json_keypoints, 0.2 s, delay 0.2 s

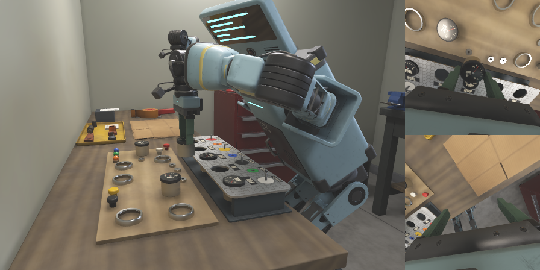R 448 -324 1077, 0 0 -100, -22 -98 0, 110. L 470 235 956, 0 0 -100, 19 -98 0, 54. Base. Camera 544 1014 1152, -15 -96 -24, -99 15 0
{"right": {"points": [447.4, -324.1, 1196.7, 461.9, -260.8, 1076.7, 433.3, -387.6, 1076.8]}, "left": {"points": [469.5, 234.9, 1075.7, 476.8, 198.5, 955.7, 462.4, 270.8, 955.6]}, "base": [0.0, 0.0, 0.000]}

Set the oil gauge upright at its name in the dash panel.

{"right": {"points": [447.3, -323.9, 1196.9, 461.9, -260.7, 1076.9, 433.3, -387.5, 1077.0]}, "left": {"points": [409.1, 288.9, 1069.6, 435.9, 273.3, 949.5, 381.6, 304.0, 949.6]}, "base": [-0.1, 0.2, 0.000]}
